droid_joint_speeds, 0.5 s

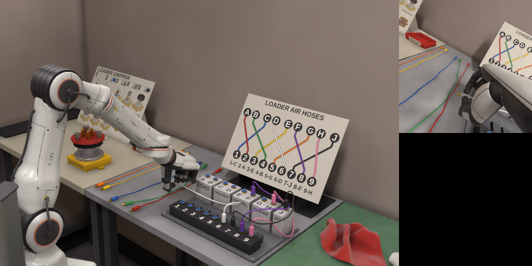R joints 29 10 123 -99 -12 110, 610 -219 53, 19 11 -97, 89 -44 13, 0, tips 24 53 154, 27 80 155, 9 62 91, -14 58 81, -31 59 73. Torso joints 467. Base. Camera -938 -658 890, 91 21 -36, 23 -97 2

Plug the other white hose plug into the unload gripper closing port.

[-0.18, -0.20, -0.11, 0.22, 0.48, -0.76, 1.00, 0.000, 0.000, 0.000, 0.000, 0.000, 0.000, 0.000, 0.002, -0.003, -0.001, 0.006, -0.003, -0.001, 0.001, -0.002, 0.000, 0.000, 0.000, 0.000]
